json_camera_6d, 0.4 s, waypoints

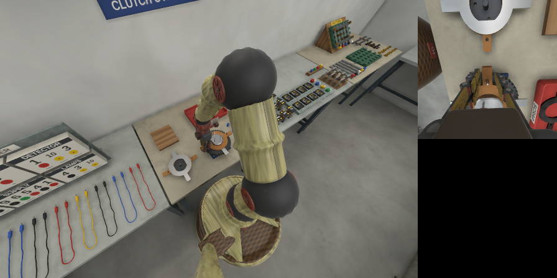R -28 43 903, 0 53 85, -55 -71 45, 37. Camera 880, 0 -53 -85
{"arm": {"position": [-0.028, 0.043, 0.903], "rotation": [-0.835, 0.467, -0.291, -0.550, -0.706, 0.446], "gripper": 0.037}}

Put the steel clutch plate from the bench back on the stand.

{"arm": {"position": [-0.034, 0.010, 0.835], "rotation": [-0.835, 0.467, -0.291, -0.550, -0.705, 0.447], "gripper": 0.077}}
